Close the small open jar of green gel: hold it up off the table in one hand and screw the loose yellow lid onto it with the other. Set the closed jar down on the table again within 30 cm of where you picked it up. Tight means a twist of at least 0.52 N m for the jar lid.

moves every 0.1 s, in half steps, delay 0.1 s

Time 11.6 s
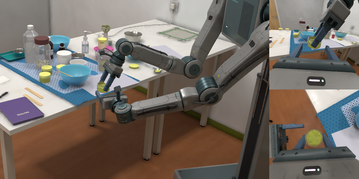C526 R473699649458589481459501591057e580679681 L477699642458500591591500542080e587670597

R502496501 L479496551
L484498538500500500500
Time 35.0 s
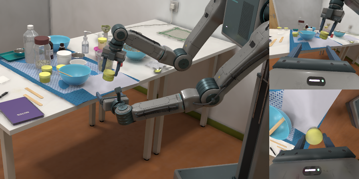C526 R480695685479598499595520476059e570678702 L479700638460501592592499540085e587670595

R555504610
R560502611501500506500
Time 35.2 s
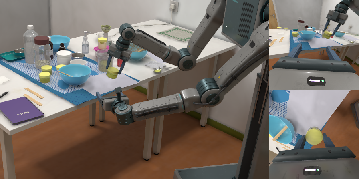C526 R486696697470595499593529476059e581682719 L480700638460501592592499540085e587671595

R563502611501500491500
R567504611501500481500
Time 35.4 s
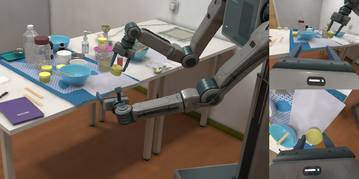C526 R490696705470595499593529476059e584682726 L480700638460501592592499540085e587671595

R568504609501500477500
R570504611501500474500
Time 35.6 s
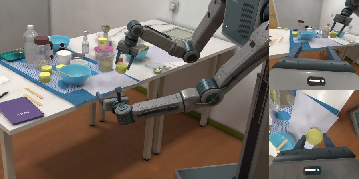C526 R496697715476597499594523476059e587680739 L480700639460501592592499540085e587670595

R571502609501500474500
R571502609501500474500
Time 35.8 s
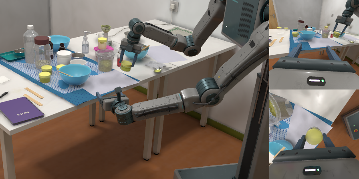C526 R502698725484599500596516476059e590675752 L479700639460501592592499540085e587670595

R567510601501500477500
R557522590502500479500
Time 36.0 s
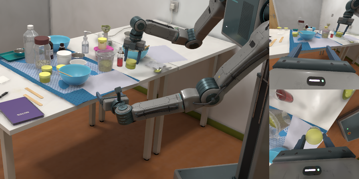C526 R508698735492600500597508476059e593669764 L480700639460501592592499540085e587670595

R543540565501500484500
R526556537
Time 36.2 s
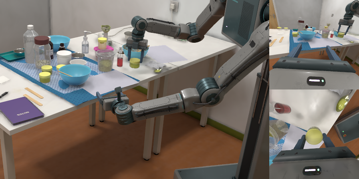C526 R513701742498600500597502476059e596663773 L480700639460501592592500540085e587670595

R513558513
R505548503
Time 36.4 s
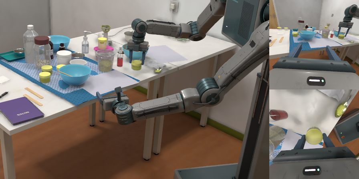C526 R515706746501600500597500476059e599661776 L480700639460501592592499540085e587670595

R503534499
R501522498
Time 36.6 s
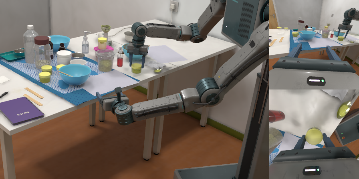C526 R515711746501600500597499476059e600663774 L479700638460501592592499540085e587670595

R501512498
R501504498
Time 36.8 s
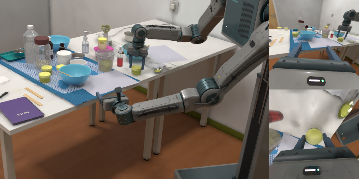C526 R515713746500600500597500476059e601664773 L480700639460501592592499540085e587670595

hold
hold
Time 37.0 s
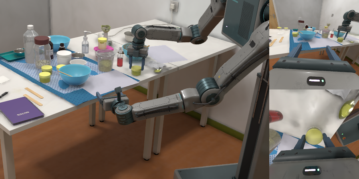C526 R515714746500600500597500476059e601665773 L480700639460501592592499540085e587670595

R503498499500500500531
hold
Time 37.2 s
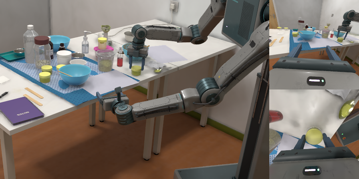C526 R515714746500600500597500476059e601665773 L480700639460501592592499540085e587670595

hold
hold
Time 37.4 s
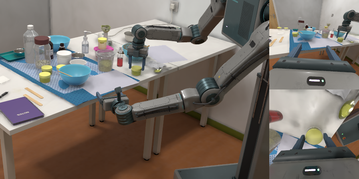C526 R515714746500600500597500476076e601665773 L480700639460501592592499540085e587670595

hold
hold
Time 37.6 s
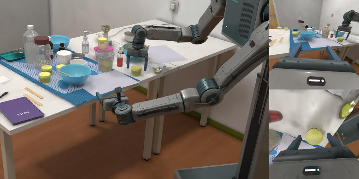C526 R515714746500600500597500476090e601665773 L479700639460501592592499540085e587670595

R501494498
R501486498
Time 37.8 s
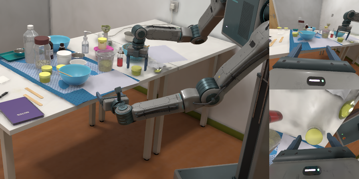C526 R515714746500600500597500476090e601665773 L480700639460501592592499540085e587670595

R501474498
R501454498
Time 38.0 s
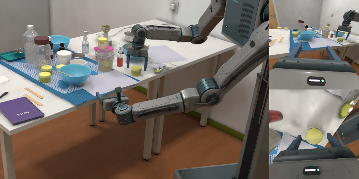C526 R515713746500600500597500476090e601664773 L480700639460501592592499540085e587670595

R500436493
R495418479
